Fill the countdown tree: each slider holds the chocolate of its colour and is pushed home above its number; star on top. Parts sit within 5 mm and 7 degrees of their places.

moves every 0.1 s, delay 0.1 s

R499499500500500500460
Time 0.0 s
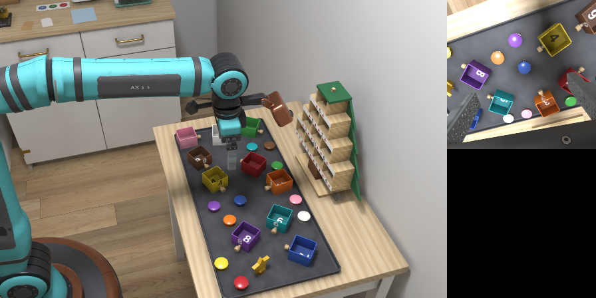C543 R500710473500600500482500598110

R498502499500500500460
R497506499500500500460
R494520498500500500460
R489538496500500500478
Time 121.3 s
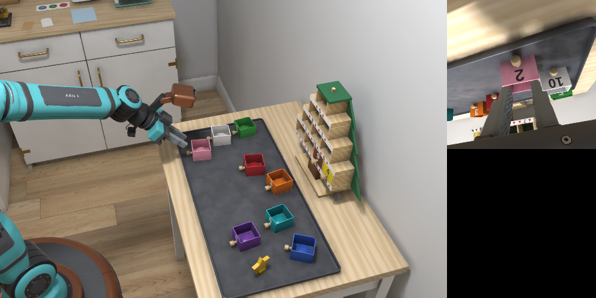C543 R468748524570571509487500599025

hold
hold
hold
R502508499
R505517499
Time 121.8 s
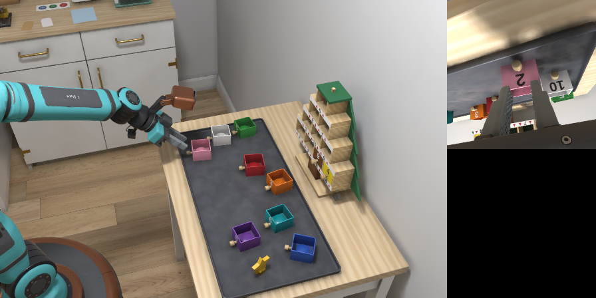C543 R468749524570571509486500599025

R507526499
R508528500
R506523500
R504516500
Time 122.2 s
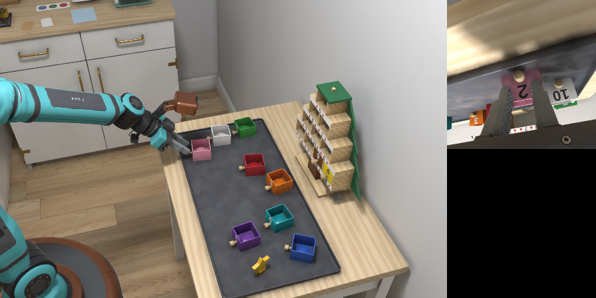C543 R470756524570571509486500599025

R502509500
hold
hold
R500499499500500500483
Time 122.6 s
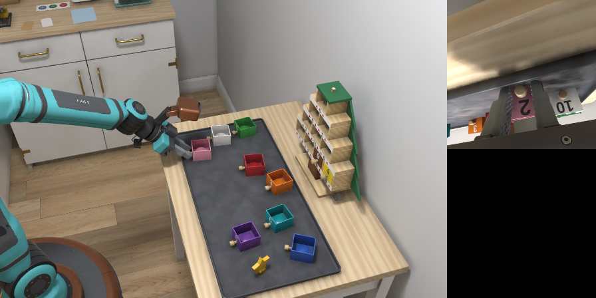C543 R471760524570571509486500599025

hold
hold
hold
R500498499
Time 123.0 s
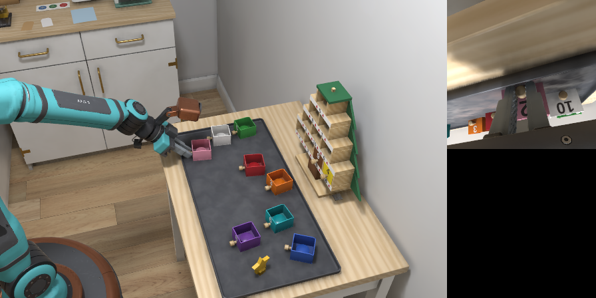C543 R471760524570571509486500599013

R502493498
R508487496
R519475493500499500500
R532465489500498500500
R545462485500497500500
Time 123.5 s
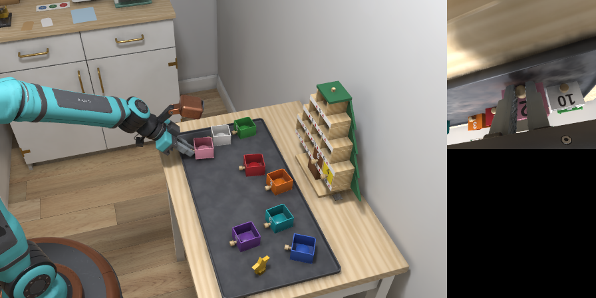C543 R475755523569571510486501599013

R555463482500497499500
R562470479500496499500
R567477478500496499500
R569482477500496499500
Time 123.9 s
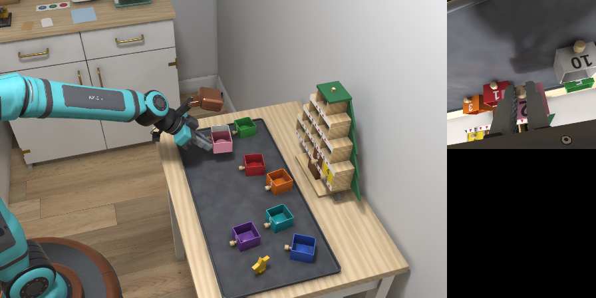C543 R492745518569572512482501598013

R570486477500496499500
R571487476500496499500
R571489476500496499500
R571489476500496499500
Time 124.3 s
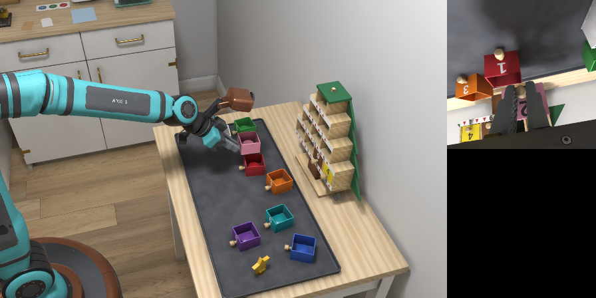C543 R513742511568572515478500597013

R570490477500497499500
R567490481500497499500
R562491485500497499500
R551493491
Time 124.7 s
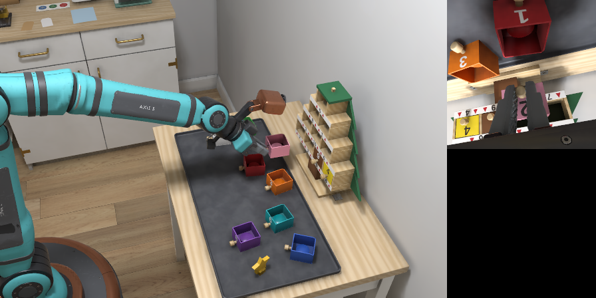C543 R533739505568572518474501597013

R538496496
R523497498
hold
hold
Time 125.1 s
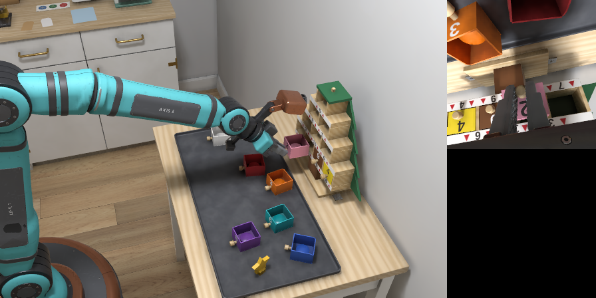C543 R543739504568571518473501596013

hold
hold
R501499501501499499500
R503499501
R506499502
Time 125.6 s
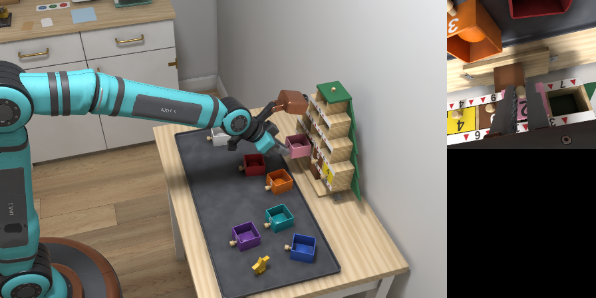C543 R543739504568571519473500596013

R509499502500499499500
R512498503
R513498504
R514499504501500498500
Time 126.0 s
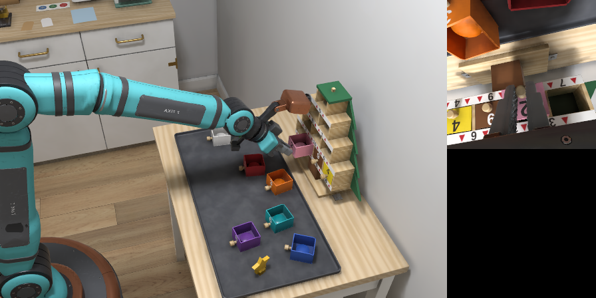C543 R546739505568570520472501596013

R516499505502500495500
R517499505503500492500
R517498505503500490512
R513498504
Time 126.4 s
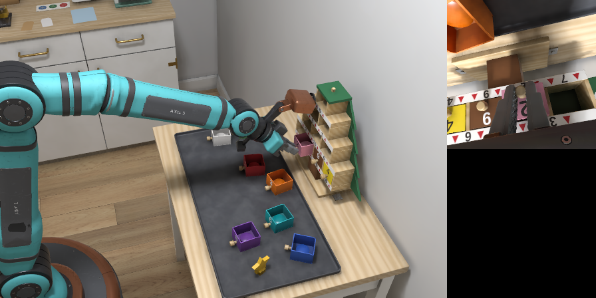C543 R551739506572566521472500596016

hold
R503498501
hold
R503499500501503497500
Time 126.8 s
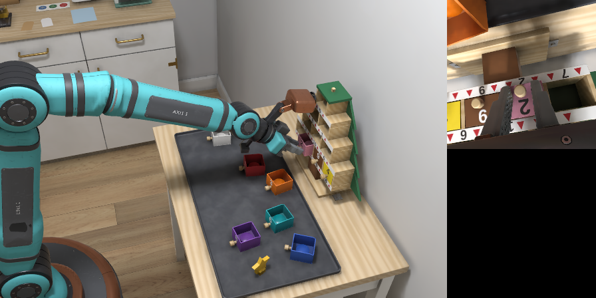C543 R553739507575563521472501596025

R505499501501506496500
R507500503501509495500
R509500504501510494500
R510500503501511494500
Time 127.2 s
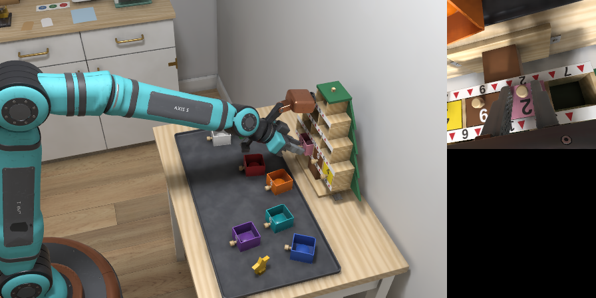C543 R555739507578560517479501598025

R510499503502510492500
R511498503502509492500
R511498503502506492500
R509498503501503494500
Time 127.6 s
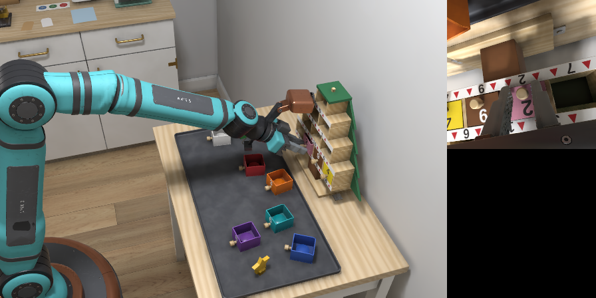C543 R558739508583554510488500599024

R504498502
hold
hold
R500499499
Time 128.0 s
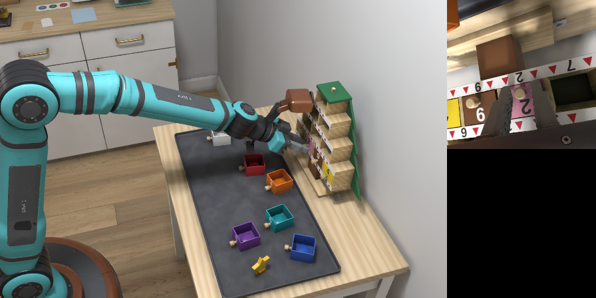C543 R559739509585552509489500599024

hold
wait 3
R492499497
R484500491500501500500
R473501477500502502500
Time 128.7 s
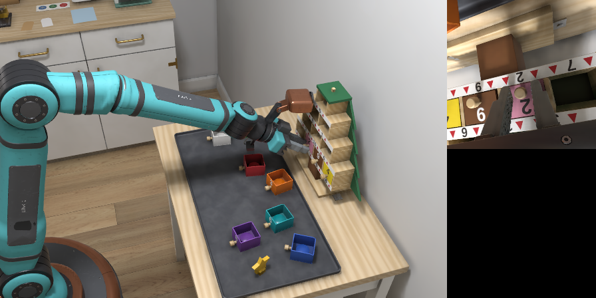C543 R558739508585551509489500599025

R465501461500504504500
R460503443500507506500
R458505429499509508500
R457506420499511509500
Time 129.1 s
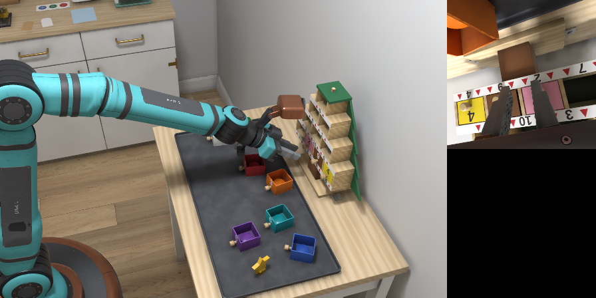C543 R549740498584554506493500600025

R458507416500511511500
R464507414500512511500
R473508411501513512500
R485509409501514513500
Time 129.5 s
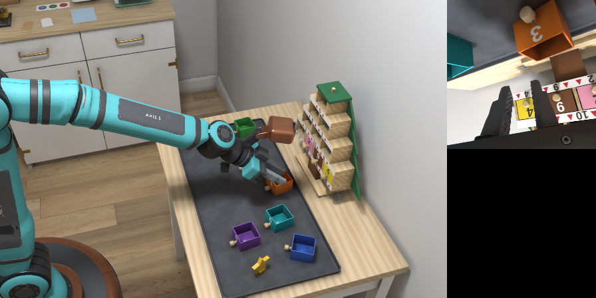C543 R537742473578563497504500600025

R496509408501514513500
R503509412501513513500
R506509421502512512500
R505512440501510509500
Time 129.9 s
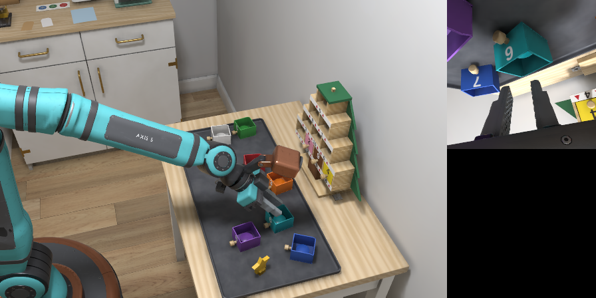C543 R535745447568572488517500598025

R504513460501507506500
R502511479
hold
hold
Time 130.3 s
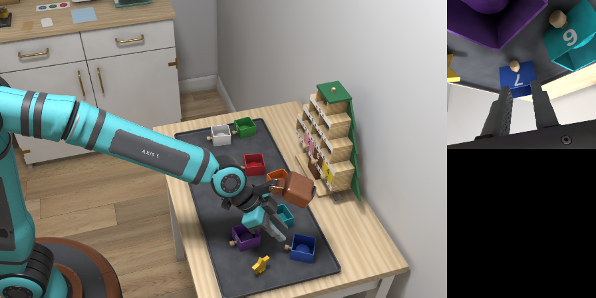C543 R536749435562577485524500597025

hold
hold
hold
R502508500
R505518499499500500500
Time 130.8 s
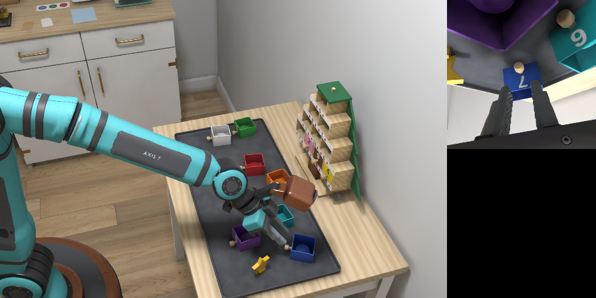C543 R536749434562577484525500597025

R507527498
R508529498
R506524498
R504516499
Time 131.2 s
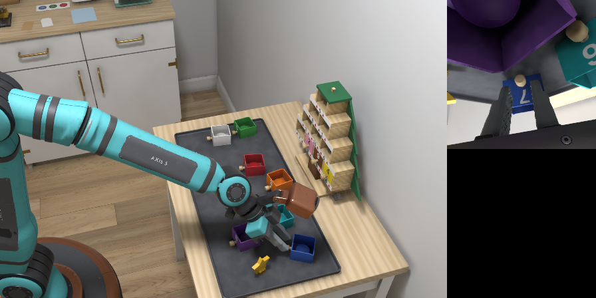C543 R539757434562577484525501597025

R502508499
hold
hold
R500499500500500500483
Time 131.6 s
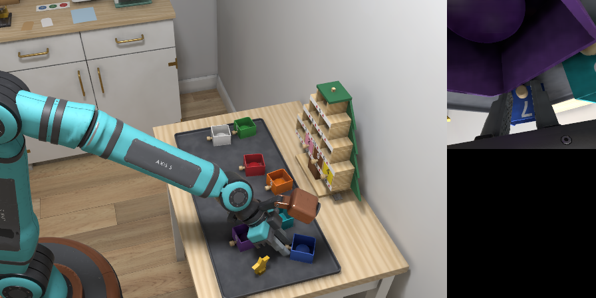C543 R539760433562577484525501597025

hold
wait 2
R499498501
R499494504
R498487509500499500500
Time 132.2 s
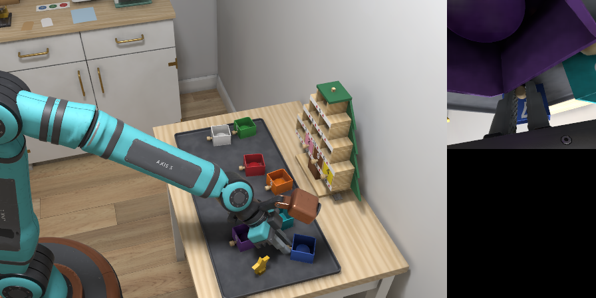C543 R540760433562577484525501597013

R497473521500496500500
R496461533500494500500
R495453546500491500500
R494453557500490499500
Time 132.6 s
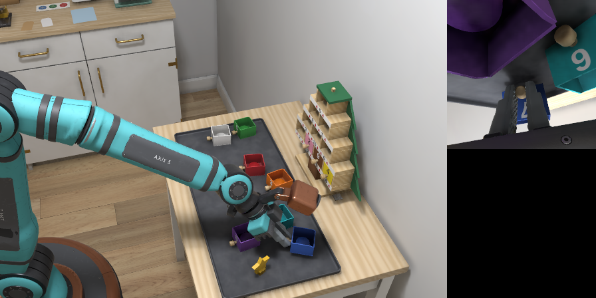C543 R539753439562577486521501598013

R494460565500488499500
R494468570501487499500
R493476574501486500500
R493483576501486500500
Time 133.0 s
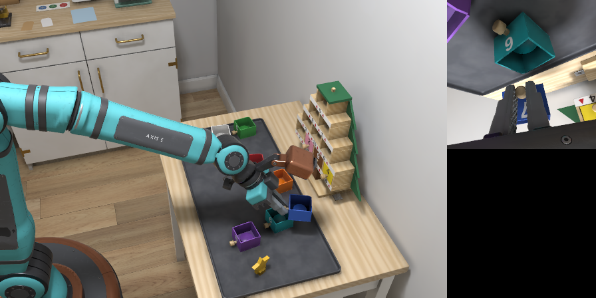C543 R538741458564576493510501599013

R493489578501486500500
R493493579501486500500
R493497580500486500500
R493499580500486500500
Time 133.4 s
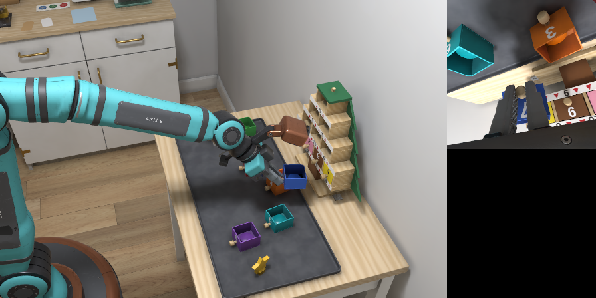C543 R536738480564577502496501600013

R493501579500486500500
R495501577501486500500
R499501571501487500500
R504502564501488500500
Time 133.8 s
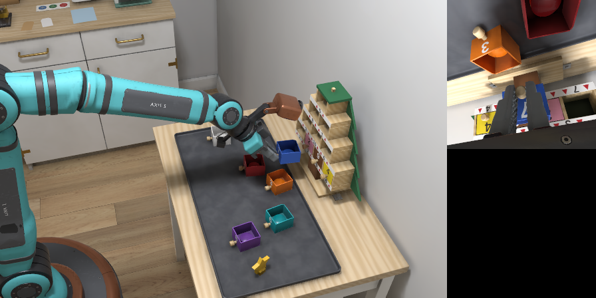C543 R535738503563577510482501598013

R509502548
R513500533501494500500
hold
R507498508
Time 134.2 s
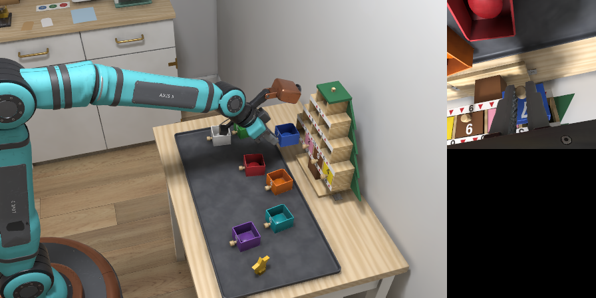C543 R537739518562577516474501596013

hold
hold
hold
hold
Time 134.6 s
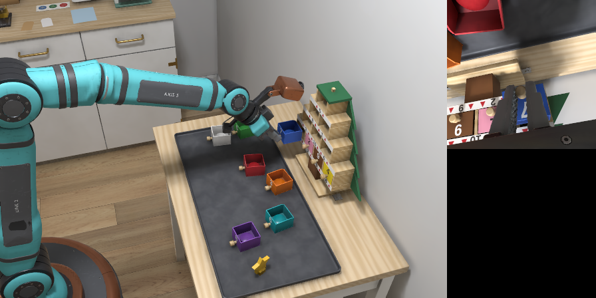C543 R539739519562577517473500596013

hold
hold
hold
R499498498
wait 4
R500499499500501499500
R502499500
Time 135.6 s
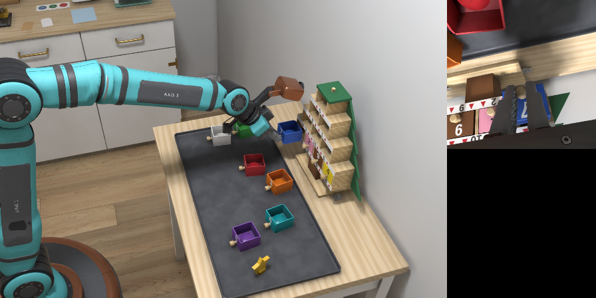C543 R539739519562577517473501596013

R504499501500502499500
R505498501
R506498501
R505498501
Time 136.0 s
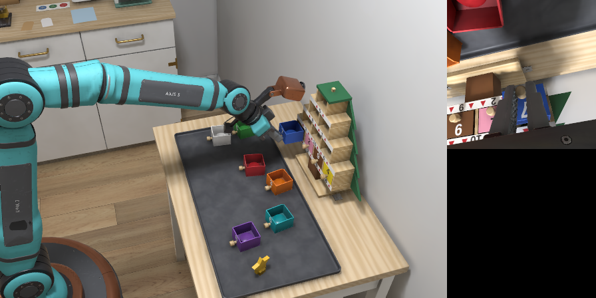C543 R540739520562576516474501597013

R504498501
hold
hold
hold
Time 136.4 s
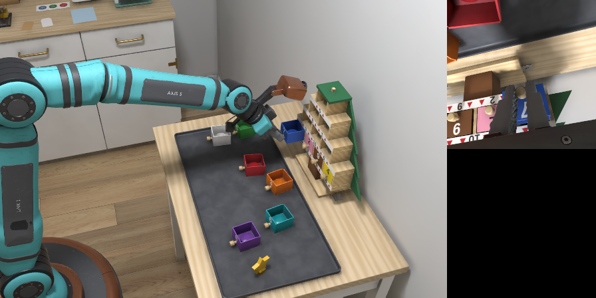C543 R541739520563576516475501597013

hold
R504499500
R509499502501500499500
R513499503501500497500
R516499504502500495500
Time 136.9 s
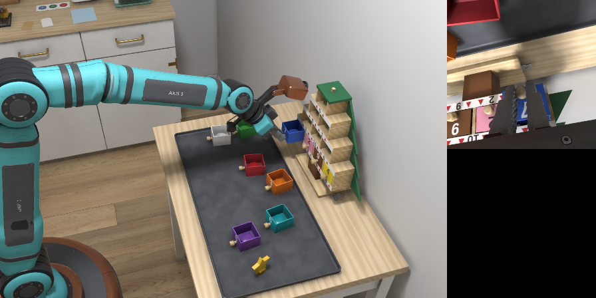C543 R543739520563576516474501597013

R517498504502500492500
R518498504503500490500
R519497504503500488500
R519497504503500487500
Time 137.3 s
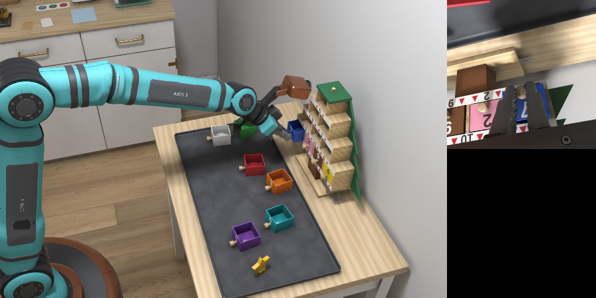C543 R548739522568571517475501597013

R518496504503500487500
R517497504504500487500
R515497504503500489500
R513497504503500492512
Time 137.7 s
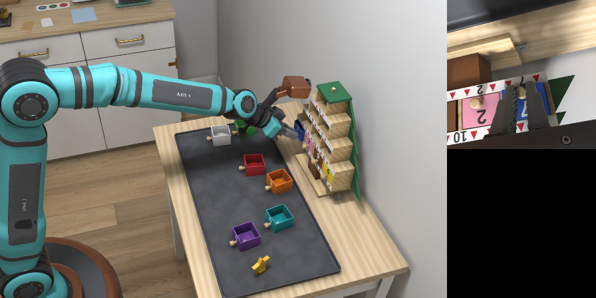C543 R553739523576562519475501597013

R508497502502500495500
R503497500
R500498499
hold
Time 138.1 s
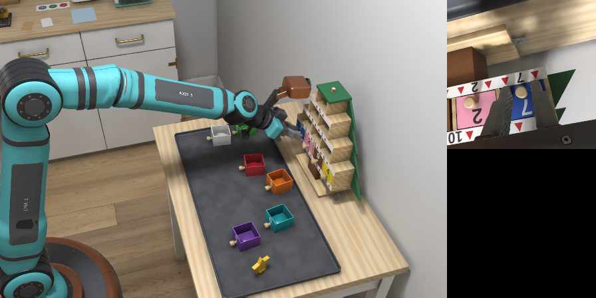C543 R555739524579558520475501597025

R499499499
hold
hold
hold
hold
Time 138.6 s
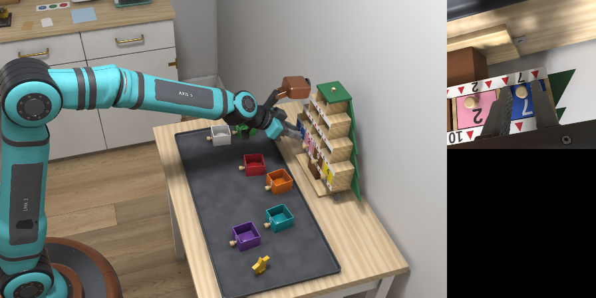C543 R555739524579558520475501597025

hold
R492499497
R484499493500499500500
R471500483500498501500
R460502473499497502500
R452503462499496504500
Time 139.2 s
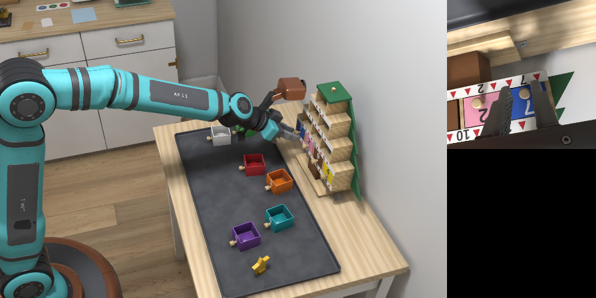C543 R549739520578558521473501596025

R449506456498495505500
R451507454498495506500
R457507453498494506500
R465508453498494507500
